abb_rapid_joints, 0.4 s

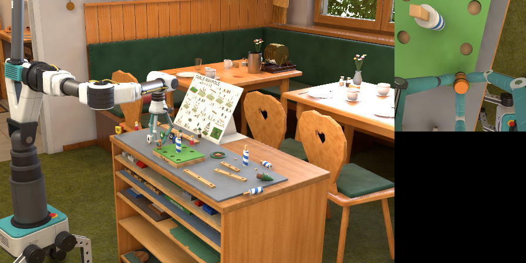R joints 94 96 -88 102 -90 89 37, 403 -525 830, 0 0 -100, -85 52 0, 20, tips 0 -15 199, 15 8 199, -15 8 199. Torso joints 246. Base. Camera -1050 -2169 1628, 68 66 -32, 69 -72 0
MoveAbsJ [94.2,96.2,-87.8,101.9,-90.4,88.6,37.0], vmax, fine, tool0;
g_MoveTo 19.7;
Set_thumb [0.0,-14.9,199.0];
Set_index [14.7,8.4,199.0];
Set_middle [-14.7,8.4,199.1];
Set_torso [245.7];
Set_base [0.0,0.0,0.0];

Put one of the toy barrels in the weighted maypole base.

MoveAbsJ [93.4,96.1,-88.5,101.7,-90.6,87.0,36.9], vmax, fine, tool0;
g_MoveTo 4.7;
Set_thumb [0.0,-3.6,195.4];
Set_index [-0.5,-0.3,193.3];
Set_middle [0.7,-0.3,193.4];
